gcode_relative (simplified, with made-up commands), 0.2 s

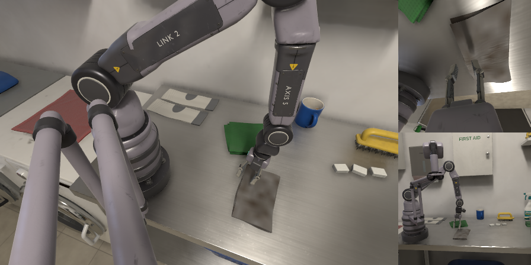R 277 -186 61, -13 10 -99, 60 -79 -16, 31. Camera 14 -426 569, 30 64 -71, 91 -42 0

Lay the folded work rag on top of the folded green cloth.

G91 G1 X12.5 Y2.9 Z-0.7 A-2.8 B-0.4 C-12.9 S34.4
